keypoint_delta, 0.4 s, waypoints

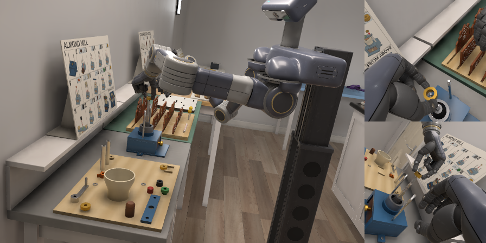R -30 333 1506, -27 85 -45, -39 -53 -75, 20, tips 15 30 124, 21 64 125, 4 64 125, -12 65 122, -28 67 109. L -96 318 1344, 23 92 31, 80 0 -60, 11, tips 17 -28 125, 15 -64 126, 7 -44 67, -10 -41 60, -21 -40 55. Base. Camera 549, 4 29 96, 99 -13 0

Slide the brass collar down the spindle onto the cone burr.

R500500500502502504498498497t500500500i500500499m500501499r500500500l500501500 L501534500491499507508499494t499495499i501505499m500500500l500500500 B500500500
